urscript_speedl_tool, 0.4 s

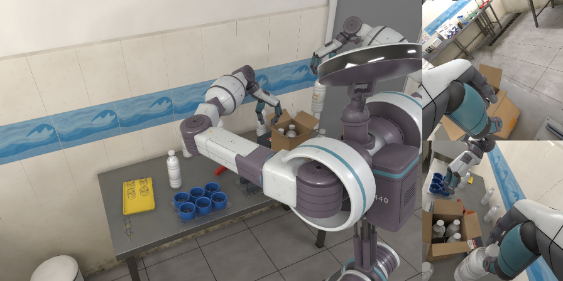R 519 657 1556, -1 100 0, -100 -1 9, 18, tips 21 34 153, 31 73 154, 5 72 154. L 230 804 1360, 1 100 0, -100 1 5, 29, tips 21 -33 153, 29 -83 155, 5 -82 155. Base. Camera 1942, -3 55 83, 100 5 0

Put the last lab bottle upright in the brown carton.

speedl(in_tool([0.151, 0.117, -0.053, -0.03, 0.00, 0.20]), a=5) # right
rq_move(248) # right
set_thumb([0.000, 0.000, 0.000]) # right
set_index([0.000, 0.000, 0.000]) # right
set_middle([0.000, 0.000, 0.000]) # right
speedl(in_tool([0.000, 0.000, 0.000, 0.00, 0.00, 0.00]), a=5) # left
rq_move(194) # left
set_thumb([0.000, 0.000, 0.000]) # left
set_index([0.000, 0.000, 0.000]) # left
set_middle([0.000, 0.000, 0.000]) # left
set_base([0.000, 0.000, 0.000])
